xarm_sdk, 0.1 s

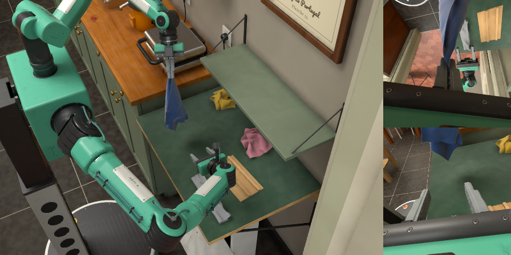R 490 -250 192, -1 93 -37, 100 1 -1, 60. L 489 -21 430, -21 -42 -88, 90 -43 -1, 2. Base. Camera 25 -1251 1504, 28 63 -72, 89 -45 -5
right.set_servo_cartesian([490.4, -249.7, 192.2, -178.0, -68.2, 88.7])
right.set_gripper_position(462)
left.set_servo_cartesian([488.6, -21.3, 430.1, -179.3, 28.2, 65.1])
left.set_gripper_position(15)
base.move(0.0, 0.0, 0.0)

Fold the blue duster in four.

left.set_servo_cartesian([488.5, -21.4, 430.2, -179.3, 28.1, 65.2])
left.set_gripper_position(0)
